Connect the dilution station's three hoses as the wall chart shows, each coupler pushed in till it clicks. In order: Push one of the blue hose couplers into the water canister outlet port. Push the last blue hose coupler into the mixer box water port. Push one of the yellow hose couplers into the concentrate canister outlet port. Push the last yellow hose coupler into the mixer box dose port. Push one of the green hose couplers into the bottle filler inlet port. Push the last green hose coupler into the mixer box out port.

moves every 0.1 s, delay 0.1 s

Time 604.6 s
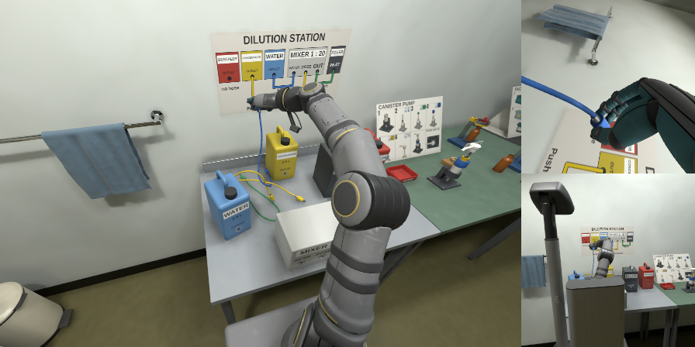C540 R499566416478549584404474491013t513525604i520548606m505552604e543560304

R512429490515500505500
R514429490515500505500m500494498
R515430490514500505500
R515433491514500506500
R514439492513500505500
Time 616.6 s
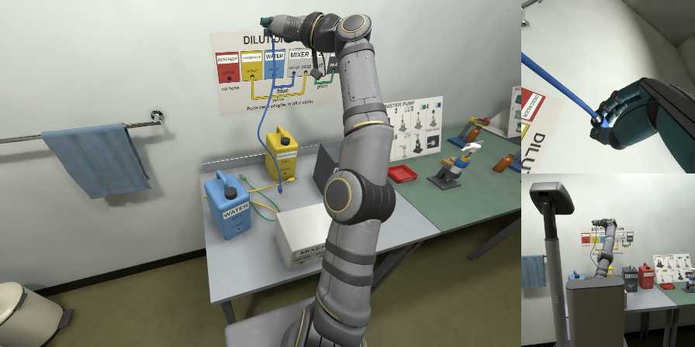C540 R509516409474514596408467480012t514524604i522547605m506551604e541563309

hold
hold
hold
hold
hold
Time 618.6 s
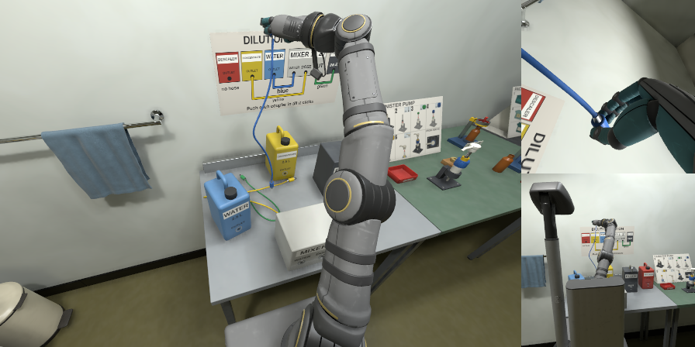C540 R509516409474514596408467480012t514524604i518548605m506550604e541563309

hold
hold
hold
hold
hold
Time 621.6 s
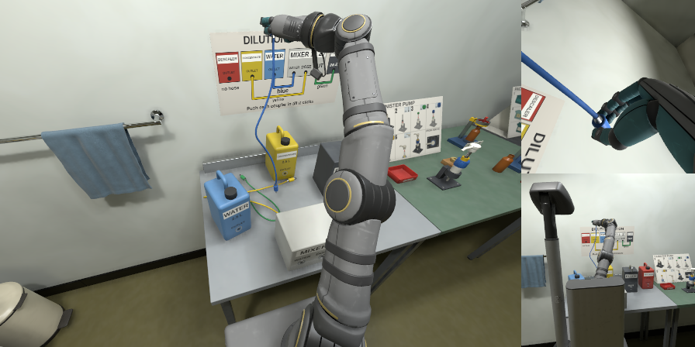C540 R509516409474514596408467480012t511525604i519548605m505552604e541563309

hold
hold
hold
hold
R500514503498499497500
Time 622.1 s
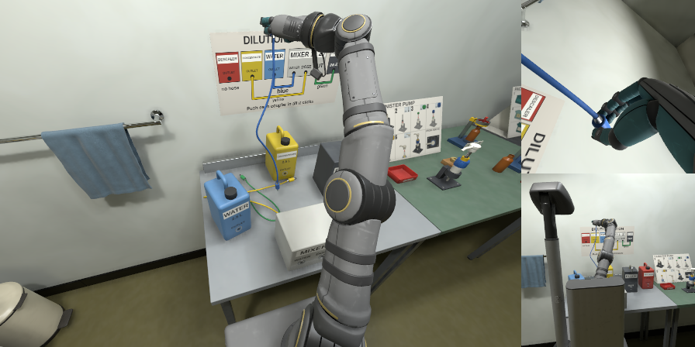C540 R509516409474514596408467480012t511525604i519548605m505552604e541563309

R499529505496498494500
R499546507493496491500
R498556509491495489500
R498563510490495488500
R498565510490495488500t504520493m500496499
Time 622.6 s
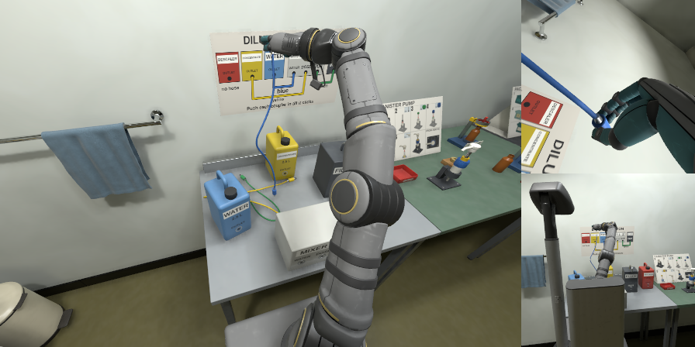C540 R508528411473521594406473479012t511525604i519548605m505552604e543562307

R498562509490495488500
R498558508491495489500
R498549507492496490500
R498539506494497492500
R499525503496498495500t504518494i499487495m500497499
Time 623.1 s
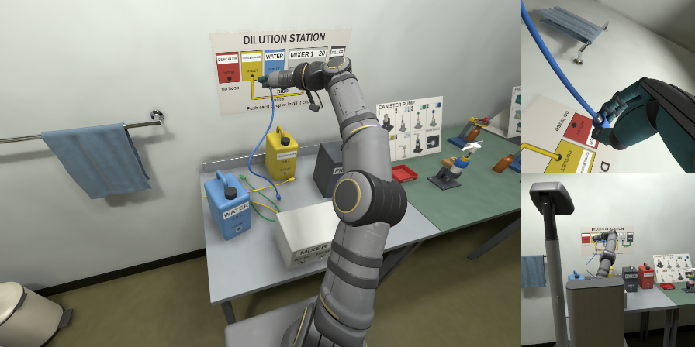C540 R507552415471537588404484475012t512525604i519548606m506552605e545563308

Rt503514496i499489496m500499500
hold
R500501500499500499500
hold
hold
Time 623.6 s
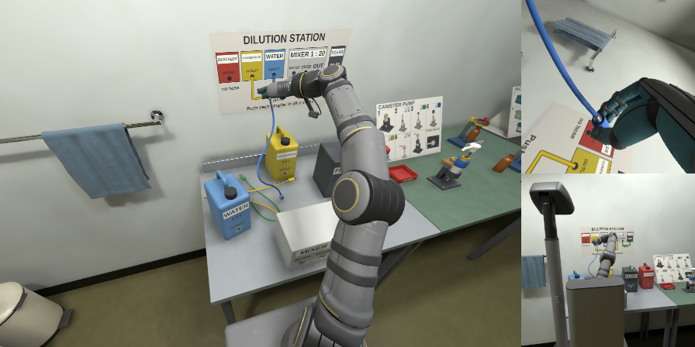C540 R507558415471541586404488474013t513525604i520548606m506552605e545564309

hold
hold
hold
hold
hold
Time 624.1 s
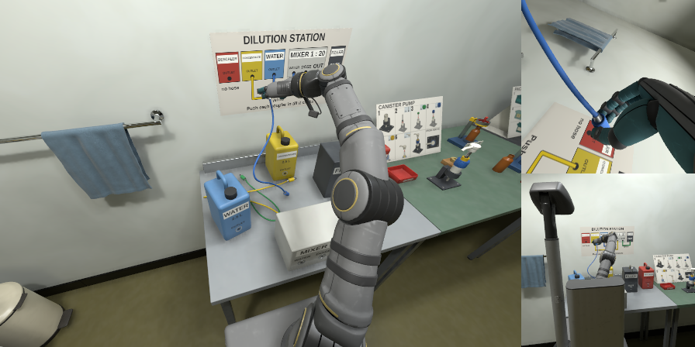C540 R507558415472542586404488474013t513525604i520549606m506552605e545564309

hold
hold
hold
hold
hold
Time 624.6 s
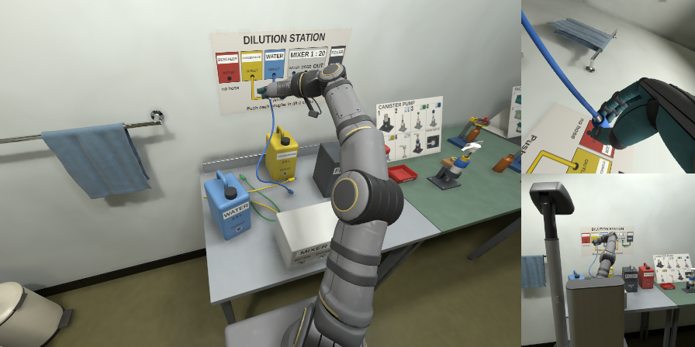C540 R507558415472542586404488474013t513525604i520549606m506552605e545564309

B498494500
B495483500
B491469500
B487456499
B484448499
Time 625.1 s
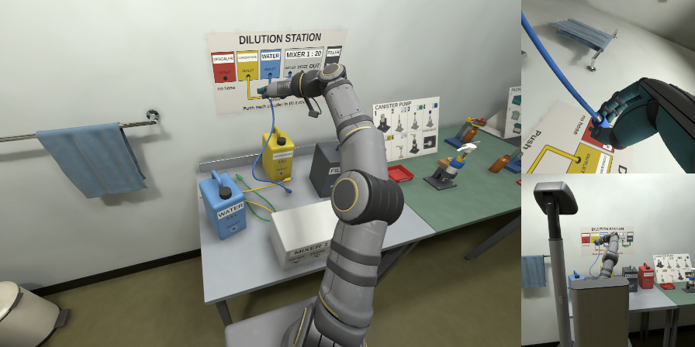C541 R509553412473542587404488475013t513525604i520549606m506552605e547559305

B483444500
B483444500
B484448499
B487457499
B490468500
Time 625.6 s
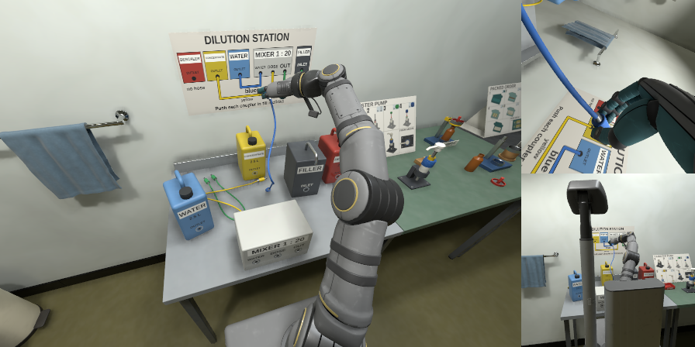C540 R509557416471542586404488474013t513525604i520549606m506552605e547563310

R497500501 B495482500
hold
hold
hold
hold
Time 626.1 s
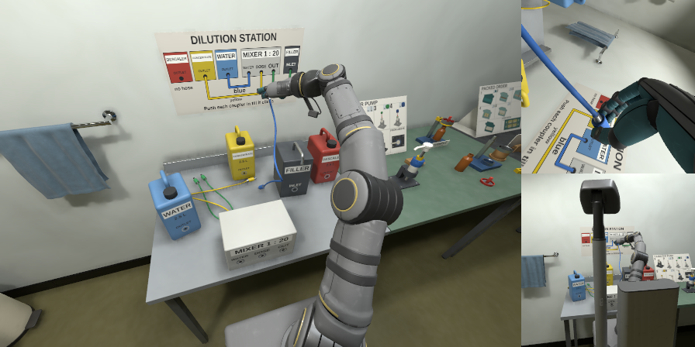C541 R507559414472542586404488474013t513525604i520549606m506552605e545565308

hold
hold
hold
hold
hold
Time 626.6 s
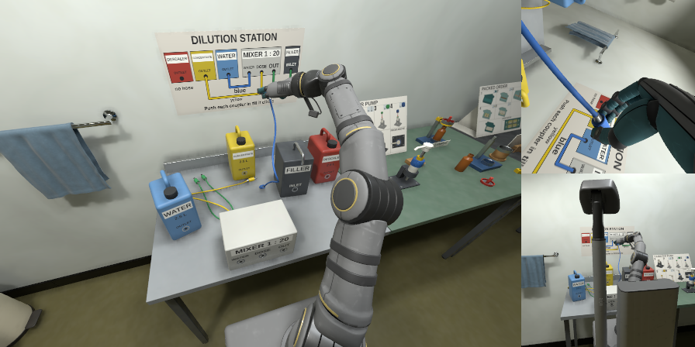C541 R508559414472542586404488475013t513525604i520549606m506552605e545565308

hold
hold
hold
R492504493499494499500
R483509486498488497500
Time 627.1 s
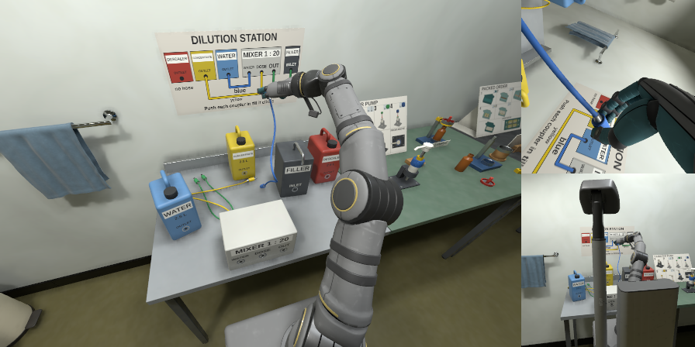C541 R508559414472542586404488475013t513525604i520549606m506552605e545565308

R474514478498482495500
R468517474497478494500
R465519470497476494500
R465521469497475493500t502515495i498487495m499496499
R464523467497475493500t503517494i498486494m499495498
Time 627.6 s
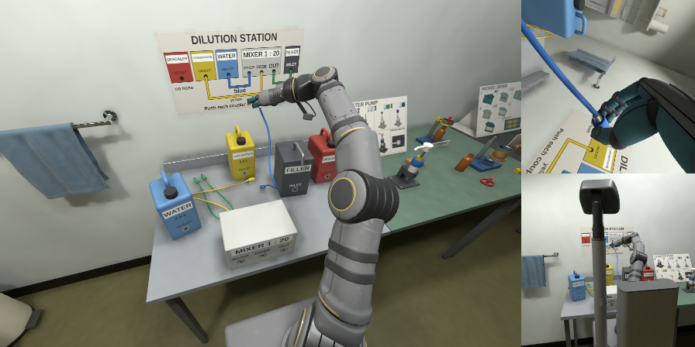C541 R498564406456546577411493454013t513525604i520549606m506552605e544566309

R464524466498475492500t503519493m499494498
R463526464498474492500i497486494m500495498
R462528462499474491500
R461531459499475491500
R460533456500477490500
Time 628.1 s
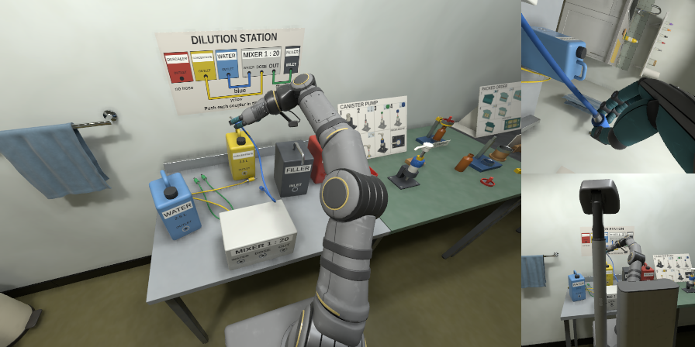C541 R482574392438553558432499427012t513525604i521548606m505552605e541567311

R461536453500479490500
R461538451501482489500
R463540450501486489500
R464542450502490489500
R466544449502494489500
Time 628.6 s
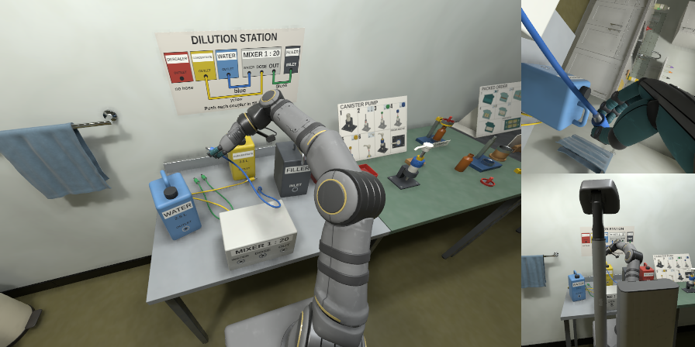C541 R466589373433562540454508411012t513525604i521548606m506552605e537563306

R468545449503499489500
R470548450503504488500
R471550451503509488500
R471553455502514488500
R471556459502518489500
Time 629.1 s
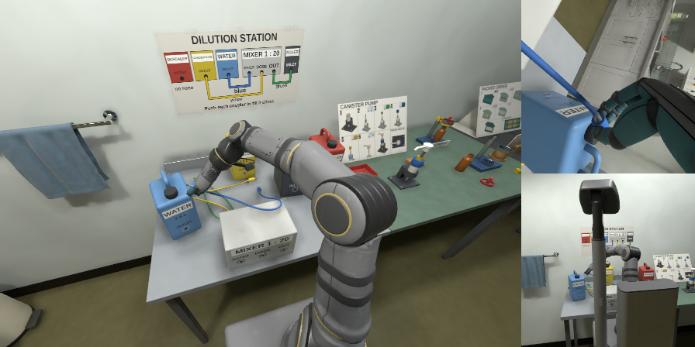C541 R453607354442570542457518411012t513525604i521548606m506552605e532555294

R471557465501521489500
R472558472501523490500
R474558479501524490500
R475558485501524492500
R479557492500524493500
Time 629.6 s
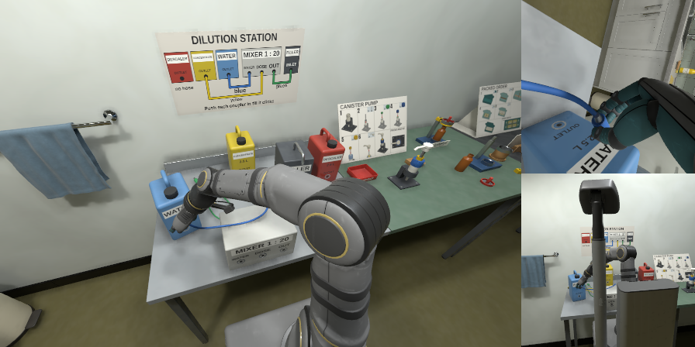C541 R441626338467576556438527426012t513525604i521548606m506552605e525549286

R483555497499522495500
R488549501499519496500
R493541503499515497500
R497527504500510498500
R499514503
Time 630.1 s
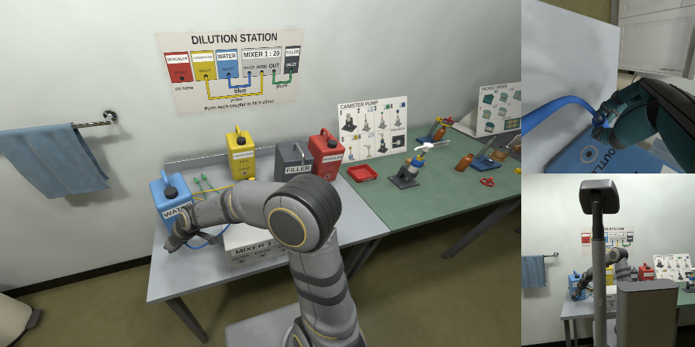C541 R437652339490579561422532446012t512525604i521548606m506552605e515558295

hold
Rt504513496i497488495m500498499
hold
hold
hold
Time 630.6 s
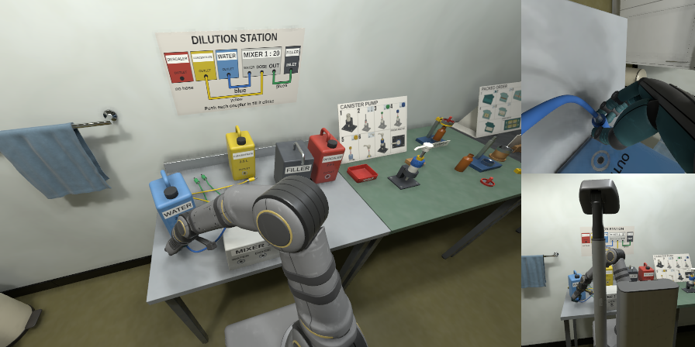C541 R437655340494579562420533450013t513525604i521548606m506552605e512559296

hold
R501499501
hold
hold
hold
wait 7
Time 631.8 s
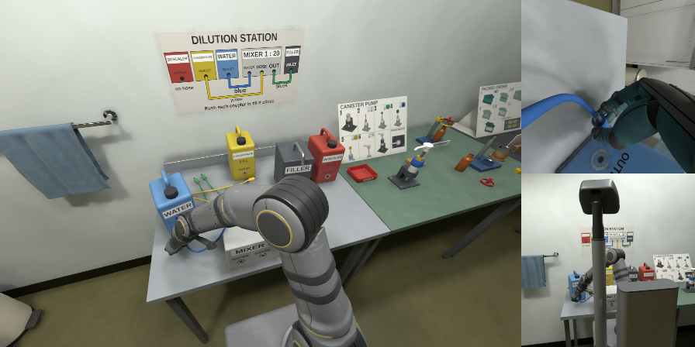C541 R437655340494579562420533450013t513525604i520548606m506552605e512559296

hold
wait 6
R505498503503505502500
R508497507506510504500
R510496509508514505500
R510496510508515505500
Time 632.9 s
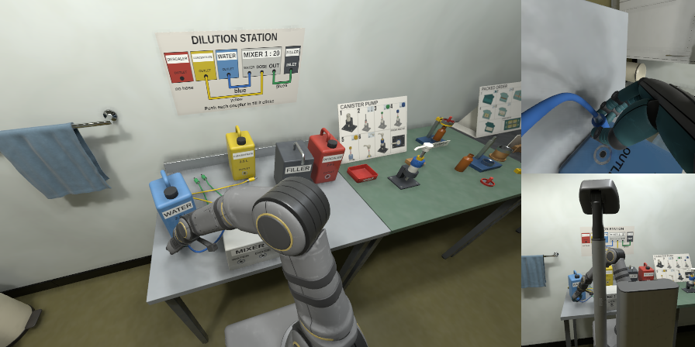C541 R438655341496576565416533456013t513525604i520548606m506552605e512558294

R507496510507512505500
R503497510
R500497509503504502500
R498498508
R498499507
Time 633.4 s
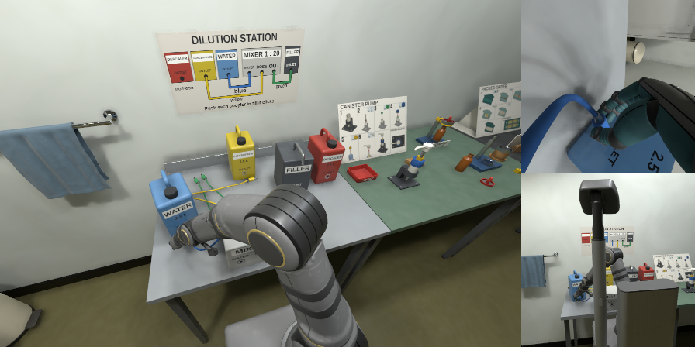C541 R440654345501571570410531469013t513525604i520548606m506552605e509557289

R498500506
hold
hold
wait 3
R499499503
R498499504
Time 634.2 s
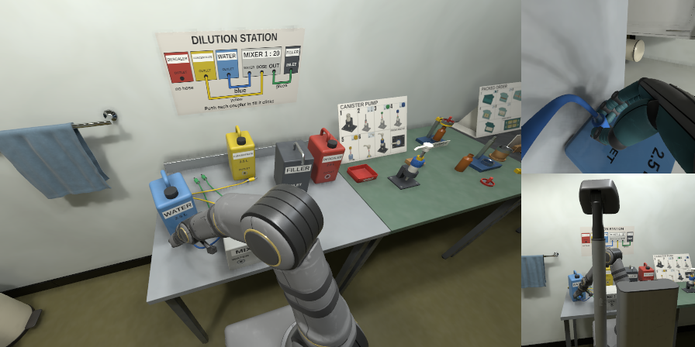C541 R438649343501571571410531469013t513525604i520548606m506552605e507553286

R498499506
R498500506t504516495i497487494m499497499
Rt503518494i497486494m499496499
Rt503520493i496485493m500495499
R500499503m500495499
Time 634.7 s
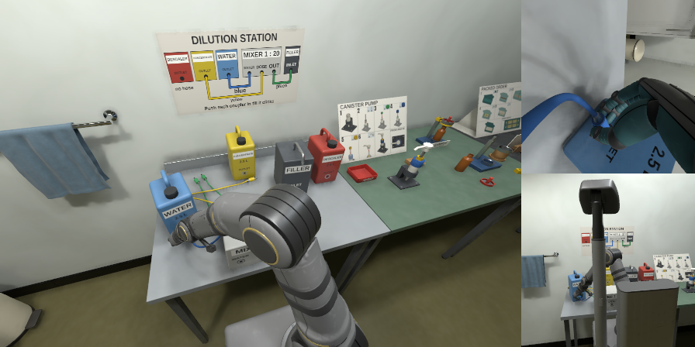C541 R437649345501571571410531469013t514525604i521547605m505552605e507554287

hold
Ri497485494
hold
Rt503515495i499489496m500497499
Rt501505499i500496499m500499500
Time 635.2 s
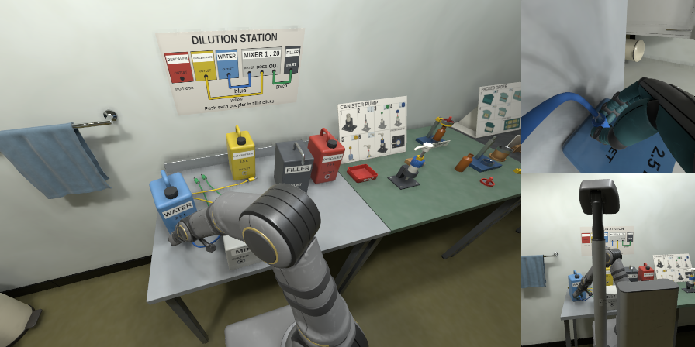C541 R437649345501571570410531469013t513525604i518548606m505552605e507554287

Rt500499500i501500500m500501500
Rt500498500i499501500m500501500
R500500502t500498500i499502500m500502500
Rt500498500i499502499m500502500
Rt500495500i500507499m500506500
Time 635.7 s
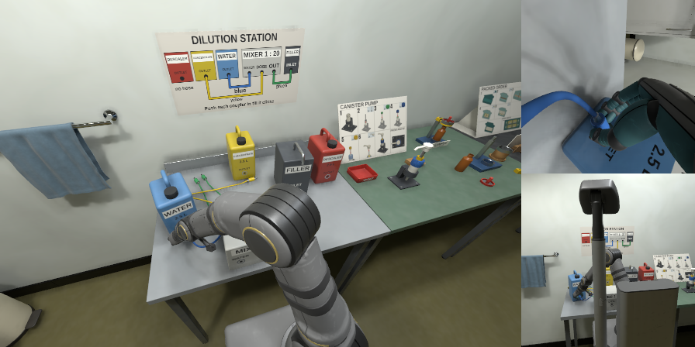C541 R437649345501571571410531469017t513522604i519550606m506553605e507554287

Ri501509499m500506500
Rt500498500m500504500
Ri501504500
R501499500499500500500
R502499501495497498500
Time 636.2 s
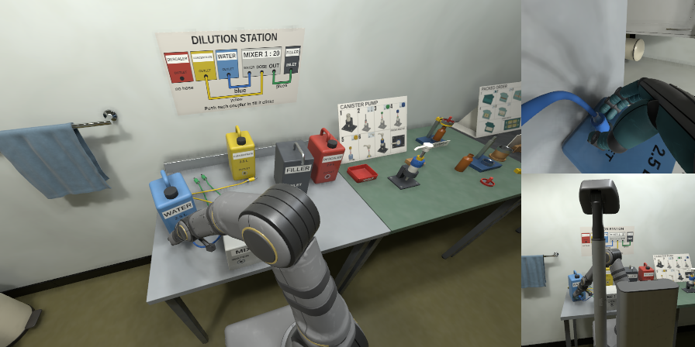C541 R438654348501571571410531470028t513518604i519559605m506559605e508558291

R503498501491495495500
R503498502488493494500
R503497501487492493500t499500500
R503497501486491493500
R503497501486491494500
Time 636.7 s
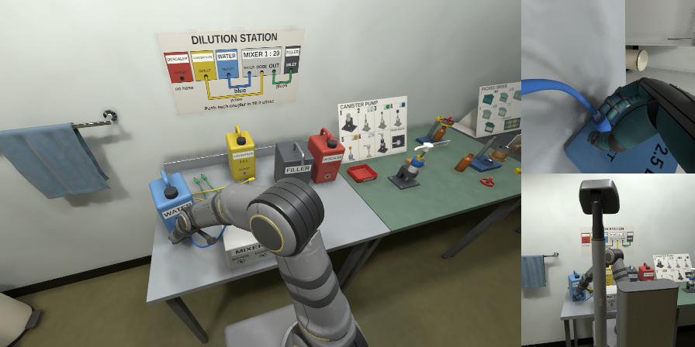C541 R439653348501578563414533461028t513519604i520560605m506559605e510559295

R502498501490493496500
R502498501494496498500
hold
hold
hold
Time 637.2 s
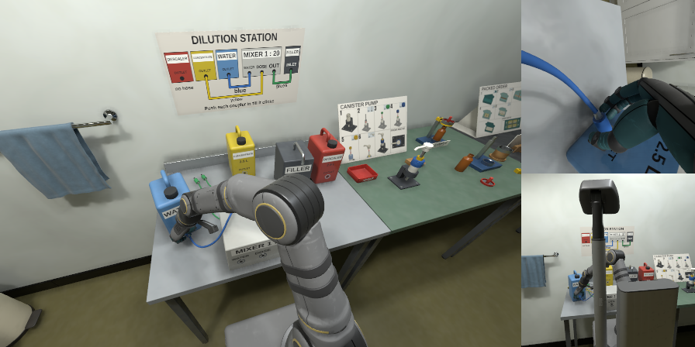C541 R439653348501585552420532450028t512519604i520560605m506559605e512561300

hold
Rt500505500i500496500m500495500
hold
Ri500496500m500495500
Rt500504500i500496500m500495500
Ri500496500m499500500
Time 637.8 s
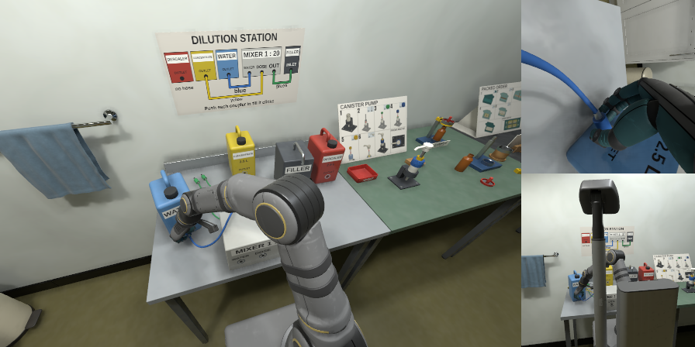C541 R439653348501585552420532450020t513523604i520556605m506555605e512561300

Rt500503500i500495500m500501500
Rt500504500i500497500
Rt500504500i500501500
Rt500503499i500497499m500497499
Rt501510497i499492498m499493498
Rt502516494i498488496m499490496
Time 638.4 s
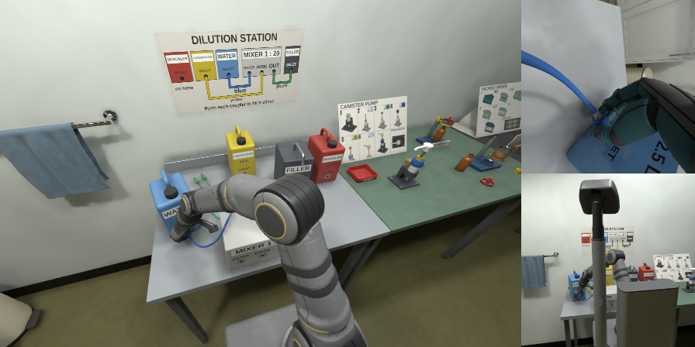C541 R439653348501585552420532450015t513527604i520554606m506555605e512561300

Rt502518493i498488496m499490496
Rt502516494i498490497m500492497
Rt501513496i499491498m500494498
hold
Ri499491497
hold
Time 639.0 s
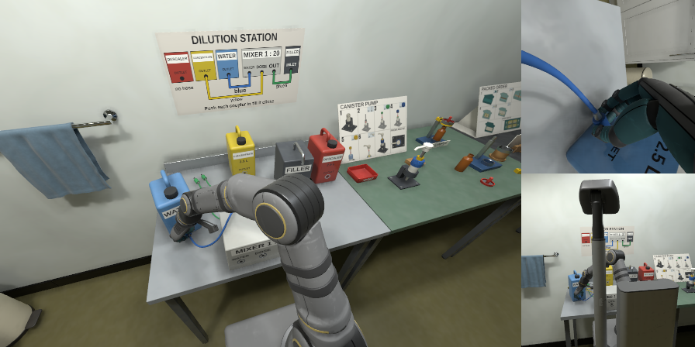C541 R439653348501585552420532450013t513528604i520552606m505553605e512561300

hold
R499501501504501493500
R497501502508502486500
R496502502512503481500
R495501503513503479500t501514495
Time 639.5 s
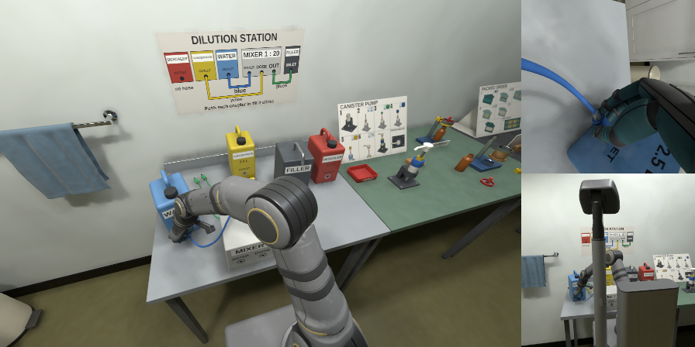C541 R438649345508583556422540452013t513527604i521551606m505553605e508557295

R496501503514502479500t501517494i498490497m500493498
R496501503514501478500t501519493i498490496m500493497
R497501503515501478500t500520492i498489496m500492497
R497502503515501478500
R497502503515500478500
